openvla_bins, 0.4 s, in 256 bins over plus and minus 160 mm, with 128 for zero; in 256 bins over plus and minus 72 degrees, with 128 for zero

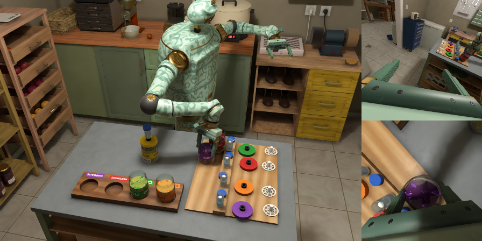R 120 136 1599, -15 90 41, -74 -38 56, 80. L 607 -392 2005, 14 81 -57, -99 10 -10, 110. Base. Camera 1125, -3 -82 -58

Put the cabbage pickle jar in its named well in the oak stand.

128 121 122 128 128 128 162 128 128 128 128 128 128 255 128 128 128
